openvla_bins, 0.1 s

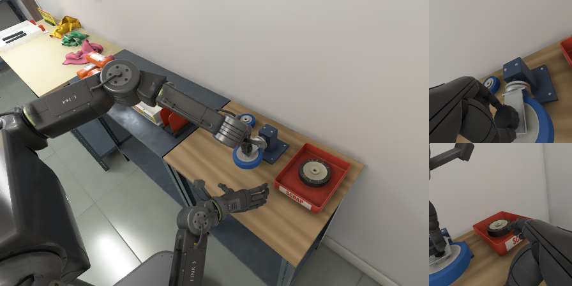R 86 124 734, 25 -29 92, 96 -2 -27, 81, tips 13 -29 91, 18 107 92, 3 108 93, -10 108 90, -25 103 72. L 103 12 794, 15 64 75, -27 76 -59, 17, tips 13 -20 104, 12 -61 105, 5 -37 59, -8 -34 52, -18 -33 48. Base. Camera 741, -15 -64 -75

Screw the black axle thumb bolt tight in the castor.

128 128 128 128 128 128 254 128 128 128 128 128 128 128 128 128 128 128 128 128 128 128 128 128 128 131 143 145 5 128 128 128 128 128 128 128 128 127 128 128 128 128 128 128 128 128 128
